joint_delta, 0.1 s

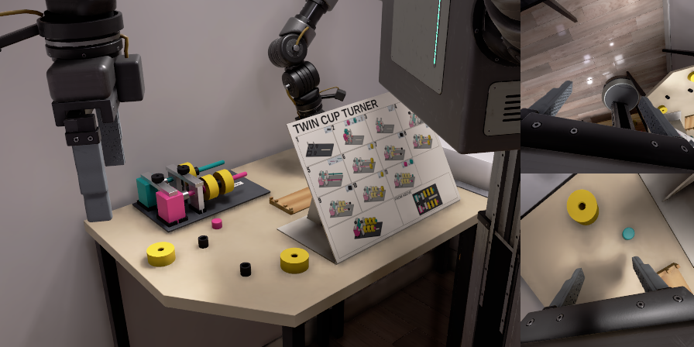R joints 60 89 -110 114 -61 -15 102, 147 -560 72, -30 -4 -95, -18 98 1, 80. L joints 130 32 -129 89 -75 34 140, 560 332 439, 0 0 -100, 0 -100 0, 110. Torso joints 855. Camera 466 846 668, -9 -90 -42, -99 12 -4

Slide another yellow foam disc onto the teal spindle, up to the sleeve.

R456460480406424574522500
